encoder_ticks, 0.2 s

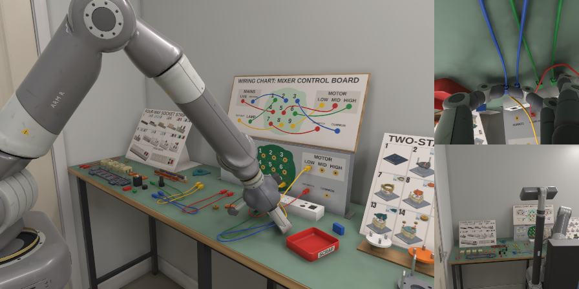R joints 36 30 19 112 -24 7 -67, 681 -204 16, 55 -10 -83, 40 90 15, 5, tips 0 -16 158, 30 104 172, 0 12 160, -30 107 170. Torso joints 670. Base. Camera 47 -651 416, 65 73 -22, 75 -66 -1
2457,2390,2259,3322,1779,2130,1285,5,0,-16,158,30,104,172,0,12,160,-30,107,170,670,0,0,2048

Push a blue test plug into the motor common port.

2479,2358,2283,3342,1781,2148,1277,0,0,-13,157,30,102,173,0,8,159,-30,104,172,670,0,0,2048
